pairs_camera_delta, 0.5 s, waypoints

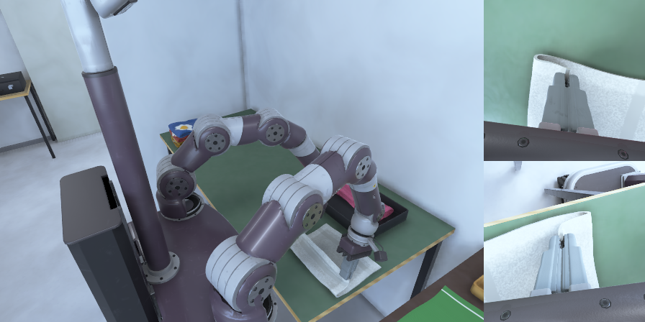R 315 340 920, -18 93 33, -86 2 -51, 4. L 217 240 1084, -22 87 45, 85 -5 52, 3. Base. Camera 1629, -7 -85 -52

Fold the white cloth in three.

R: position x=+11 y=+14 z=+12 rotation rx=+0.7 ry=+0.4 rz=-0.7 grip=-4 | L: position x=+13 y=+15 z=+15 rotation rx=+0.4 ry=+0.3 rz=-0.6 grip=-3 | base forward=+0 left=+0 turn_left=+0.0
